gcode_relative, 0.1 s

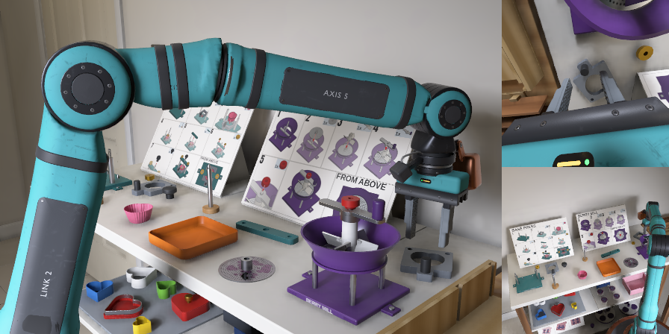R 694 -308 84, 0 1 -100, -17 99 1, 50. Camera -79 -794 444, 60 76 -26, 78 -62 -2

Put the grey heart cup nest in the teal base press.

G91 G1 X0.0 Y0.4 Z-0.9
